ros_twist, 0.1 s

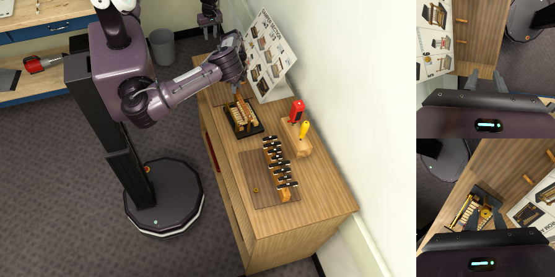R 492 62 155, 0 0 -100, 73 69 0, 32. L 448 334 260, 0 0 -100, -100 -6 0, 33. Base. Camera 149 -869 1229, 11 54 -83, 96 -26 -4

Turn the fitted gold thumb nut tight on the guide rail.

right_twist: {linear: {x: 0.000, y: 0.000, z: 0.000}, angular: {x: 0.00, y: 0.00, z: 0.00}}
right_gripper: {position: 0.011}
left_twist: {linear: {x: 0.000, y: 0.000, z: 0.000}, angular: {x: 0.00, y: 0.00, z: 0.00}}
left_gripper: {position: 0.033}
cmd_vel: {linear: {x: 0.000, y: 0.000}, angular: {z: 0.00}}
